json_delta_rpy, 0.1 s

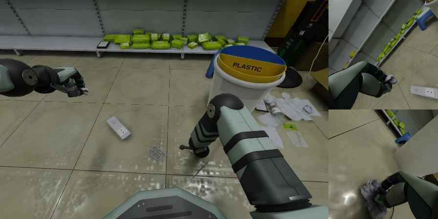R 485 -234 35, 1 0 -100, 86 -51 1, 14, tips 14 26 104, 17 52 105, 4 53 105, -11 49 102. L 518 230 478, 25 -2 -97, -96 7 -25, 8, tips 13 -29 104, 17 -50 105, 3 -48 106, -11 -45 103. Base. Head -6 48. Camera 131 -8 783, 66 -7 -74, -10 -99 0

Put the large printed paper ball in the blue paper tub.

{"right": {"position": {"x": 0.0, "y": 0.6, "z": 12.9}, "grip": 0.15}, "left": {"grip": 0.08}}
